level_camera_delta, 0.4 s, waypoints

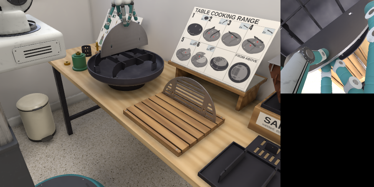R -71 262 1081, 12 99 1, 63 -7 -77, 0, tips 0 -9 147, 89 -29 145, 5 4 149, -6 5 146, -89 -29 145. Base. Camera 568, 1 53 85, 100 -1 0

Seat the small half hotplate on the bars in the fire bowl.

R500506501500499501523t499526481i500500500m481472474r513483485l500500500 B500500500
